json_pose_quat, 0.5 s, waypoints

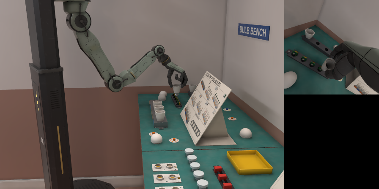R 679 -101 134, 2 0 -100, 87 -49 1, 48, tips 20 22 149, 31 89 150, 8 89 150, -14 51 68. Base. Camera -460 -1529 593, 50 82 -28, 85 -53 -2
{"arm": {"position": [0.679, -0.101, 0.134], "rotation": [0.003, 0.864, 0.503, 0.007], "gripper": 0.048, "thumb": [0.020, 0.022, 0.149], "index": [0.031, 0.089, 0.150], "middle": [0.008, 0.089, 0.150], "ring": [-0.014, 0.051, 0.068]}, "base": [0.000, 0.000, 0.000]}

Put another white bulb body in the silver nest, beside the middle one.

{"arm": {"position": [0.516, -0.122, 0.135], "rotation": [-0.002, 0.864, 0.503, 0.002], "gripper": 0.034, "thumb": [0.020, 0.034, 0.147], "index": [0.030, 0.082, 0.149], "middle": [0.007, 0.082, 0.148]}}
